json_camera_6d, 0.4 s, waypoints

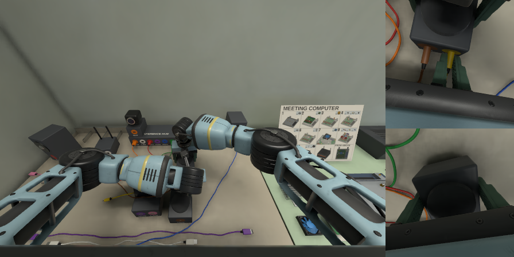R -38 158 653, 0 77 64, 100 -6 7, 86. L -11 210 595, -4 26 96, 100 -7 6, 10. Base. Head 0 40. Camera 591, 0 -76 -64
{"right": {"position": [-0.038, 0.158, 0.653], "rotation": [-0.088, -0.641, 0.762, 0.996, -0.057, 0.067], "gripper": 0.086}, "left": {"position": [-0.011, 0.210, 0.595], "rotation": [-0.080, -0.963, 0.256, 0.996, -0.066, 0.060], "gripper": 0.010}, "base": [0.000, 0.000, 0.000], "head": [0.001, 0.701]}

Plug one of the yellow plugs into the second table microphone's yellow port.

{"right": {"position": [-0.035, 0.160, 0.656], "rotation": [-0.074, -0.645, 0.760, 0.997, -0.050, 0.055], "gripper": 0.076}, "left": {"position": [-0.010, 0.212, 0.594], "rotation": [-0.079, -0.963, 0.257, 0.996, -0.066, 0.060], "gripper": 0.000}, "base": [0.000, 0.000, 0.000], "head": [0.002, 0.701]}
